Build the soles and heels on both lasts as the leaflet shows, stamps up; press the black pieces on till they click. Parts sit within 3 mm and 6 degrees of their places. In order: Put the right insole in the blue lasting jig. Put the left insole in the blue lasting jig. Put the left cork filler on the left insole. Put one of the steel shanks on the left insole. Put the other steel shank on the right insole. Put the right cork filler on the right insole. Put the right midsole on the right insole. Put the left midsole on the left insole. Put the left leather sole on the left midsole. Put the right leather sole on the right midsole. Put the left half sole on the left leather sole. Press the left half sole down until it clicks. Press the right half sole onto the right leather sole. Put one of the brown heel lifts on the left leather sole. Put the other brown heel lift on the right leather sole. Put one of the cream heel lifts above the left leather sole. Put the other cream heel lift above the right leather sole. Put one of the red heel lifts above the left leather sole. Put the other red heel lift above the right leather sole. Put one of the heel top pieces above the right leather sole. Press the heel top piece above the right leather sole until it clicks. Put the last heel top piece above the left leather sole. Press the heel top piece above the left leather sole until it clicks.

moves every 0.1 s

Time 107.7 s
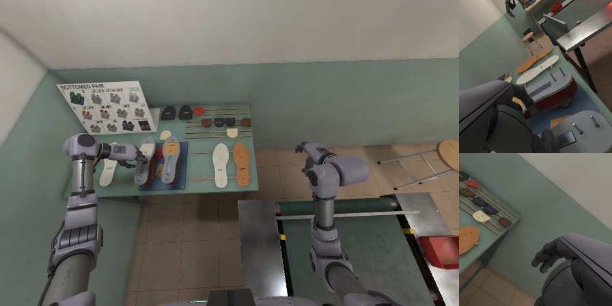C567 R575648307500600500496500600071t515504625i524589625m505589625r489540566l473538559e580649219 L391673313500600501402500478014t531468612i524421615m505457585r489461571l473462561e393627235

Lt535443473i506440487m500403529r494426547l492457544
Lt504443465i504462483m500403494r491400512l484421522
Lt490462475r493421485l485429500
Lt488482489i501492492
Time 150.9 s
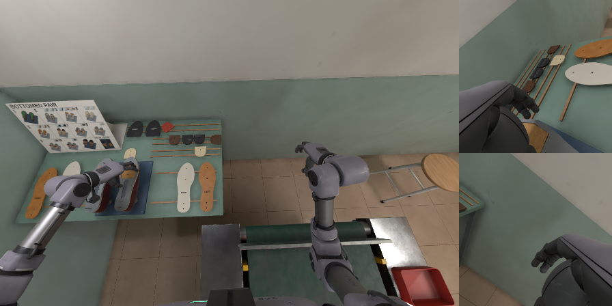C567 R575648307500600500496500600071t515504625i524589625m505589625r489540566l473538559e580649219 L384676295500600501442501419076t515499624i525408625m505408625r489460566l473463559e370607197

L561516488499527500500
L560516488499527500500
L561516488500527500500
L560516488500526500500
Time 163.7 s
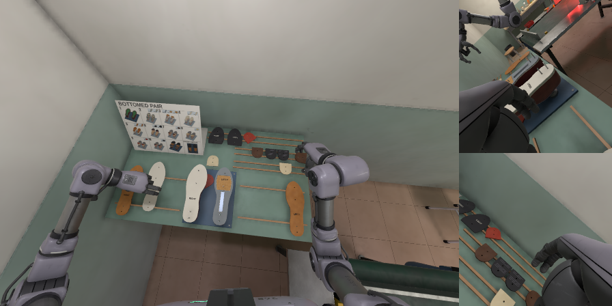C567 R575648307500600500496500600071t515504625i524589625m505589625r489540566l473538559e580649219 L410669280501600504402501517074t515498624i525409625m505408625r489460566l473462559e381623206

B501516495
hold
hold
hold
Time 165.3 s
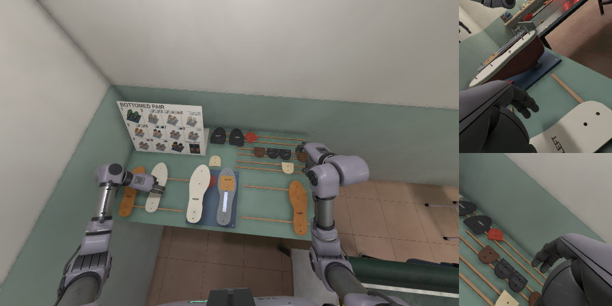C567 R575648307500600500496500600071t515504625i524589625m505589625r489540566l473538559e580649219 L403698285502600501401502514078t515500624i525407625m505407625r489460566l473462559e398638216

L496512502
L499504501
hold
hold
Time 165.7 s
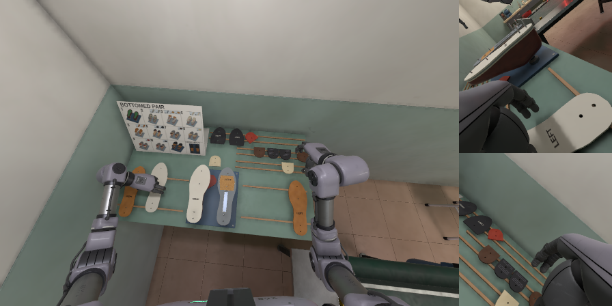C567 R575648307500600500496500600071t515504625i524589625m505589625r489540566l473538559e580649219 L402702286500600500401500513078t515500624i525407625m505407625r489460566l473462559e400638218

L499507500
L499513500
L500516501
L501514501
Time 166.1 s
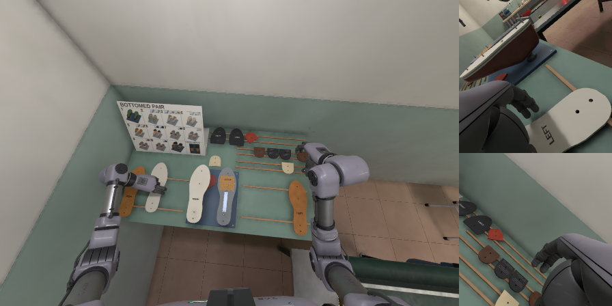C567 R575648307500600500496500600071t515504625i524589625m505589625r489540566l473538559e580649219 L401707286500600500401500513078t515500624i525407625m505407625r489460566l473462559e402639220

L500508500
hold
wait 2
Lt500498500i500502500m500502500
Lt500495500i499505500m500505500
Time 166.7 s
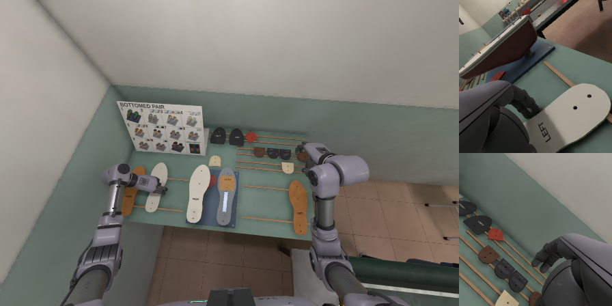C567 R575648307500600500496500600071t515504625i524589625m505589625r489540566l473538559e580649219 L401709286500600500401500513077t515499624i525407625m505407625r489460566l473462559e403640220

hold
Lt500495500i499505500m500505500
Lt500495500i500505500m500505500
Lt500495500i500505500m500505500
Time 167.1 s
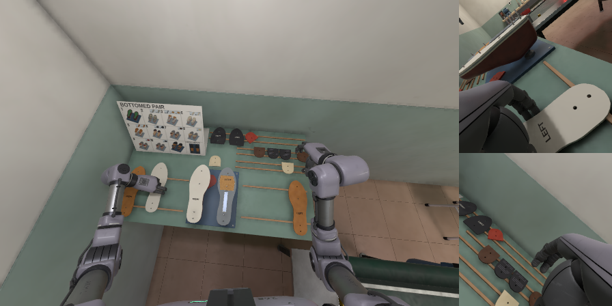C567 R575648307500600500496500600071t515504625i524589625m505589625r489540566l473538559e580649219 L401709286500600500401500513065t515494624i524414625m505413625r489460566l473462559e403640220

Lt500501500i500505500m500501500
Lt500499500i500501500
Lt501484499i500506500m500507499r500500499l500500499
Lt502469496i499512499m500514497r500500497l500500497
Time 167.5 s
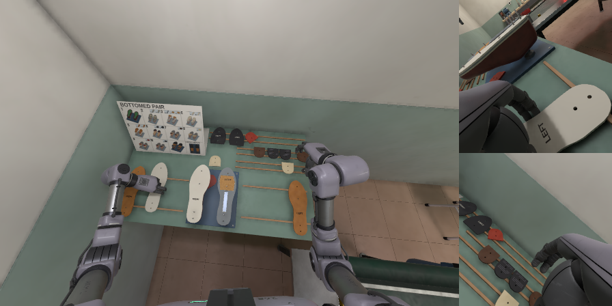C567 R575648307500600500496500600071t515504625i524589625m505589625r489540566l473538559e580649219 L401709286500600500401500513064t515494624i524416625m505414625r489460566l473462559e403640220

Lt503461492i499518498m500519496
Li499519498r500500497
Lt503462491i498521497m500521495r500500497l500500498
Ll500500498
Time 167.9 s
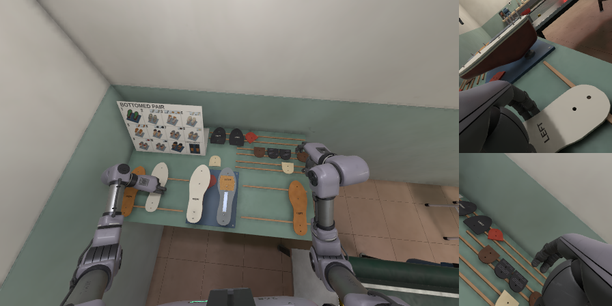C567 R575648307500600500496500600071t515504625i524589625m505589625r489540566l473538559e580649219 L401709286500600500401500513059t515490624i524417625m505415625r489460562l473462556e403640220

Lr500500497l500500498
L501498500500499500500l500499498
L504487501500498500500r500499497l500499498
L509474503500496500500
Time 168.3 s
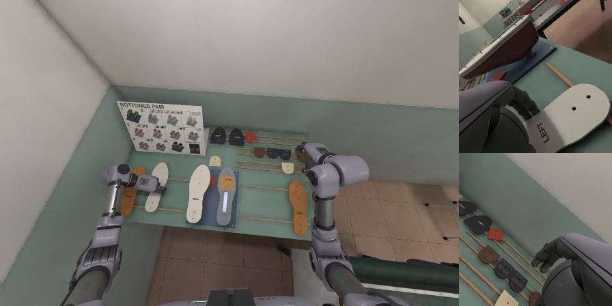C567 R575648307500600500496500600071t515504625i524589625m505589625r489540566l473538559e580649219 L402707286500600500401500512059t515490624i524417625m505415625r488460558l473462553e402640219

L519461505500492500500r500499498l500499498
L530453507500488500500
L537447509500486499500
L538448509500486499500r500498499l500499499
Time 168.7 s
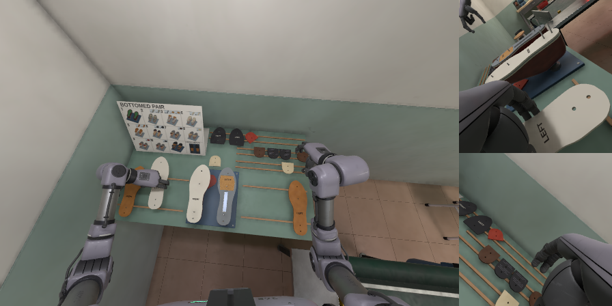C567 R575648307500600500496500600071t515504625i524589625m505589625r489540566l473538559e580649219 L413688289499600500400499497059t515490624i524417625m505415625r488459556l472461551e398638212

L535451509500486499500
L531458508500488499500
L523470506500491499500
L514481504500494500500
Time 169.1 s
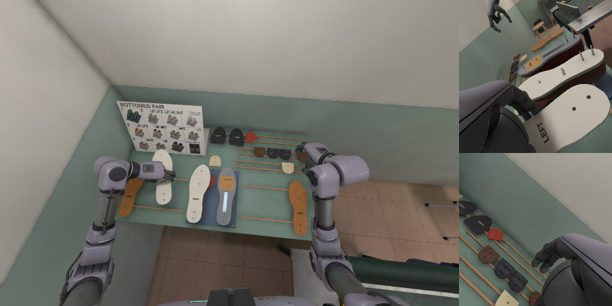C567 R575648307500600500496500600071t515504625i524589625m505589625r489540566l473538559e580649219 L426671292500600500402500480059t515490624i524417625m505415625r488457556l472460551e400639212

L507490502
hold
L500500500
hold
